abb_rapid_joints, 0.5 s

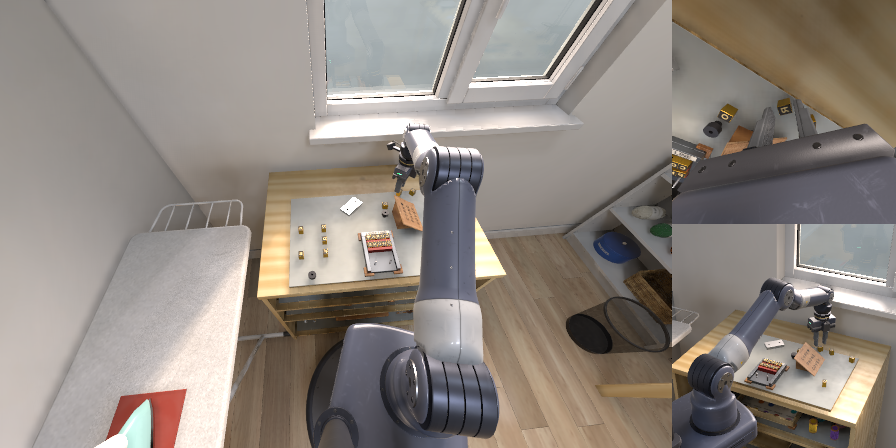R joints -9 71 36 0 73 -62, 700 99 55, -1 1 -100, 94 -34 -1, 30. Torso joints 509. Base. Head 15 55. Camera 12 172 724, 55 15 -82, 26 -97 0
MoveAbsJ [-8.6,71.4,36.0,0.4,72.8,-61.6], vmax, fine, tool0;
g_MoveTo 29.9;
Set_torso [509.1];
Set_base [0.0,0.0,0.0];
Set_head [14.9,54.9];

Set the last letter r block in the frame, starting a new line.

MoveAbsJ [-8.6,72.6,35.9,0.4,71.7,-61.6], vmax, fine, tool0;
g_MoveTo 14.8;
Set_base [0.0,0.1,0.0];
